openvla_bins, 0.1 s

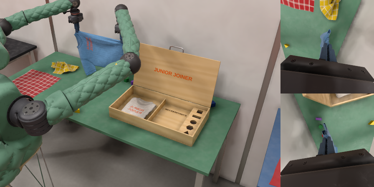R -121 -358 1960, 0 83 56, -49 49 -72, 3. L -465 -465 2119, 0 83 56, 49 -49 72, 3. Base. Camera 1172, 0 -83 -56

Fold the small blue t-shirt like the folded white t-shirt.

128 128 128 128 128 128 8 128 128 128 128 128 128 8 128 128 128
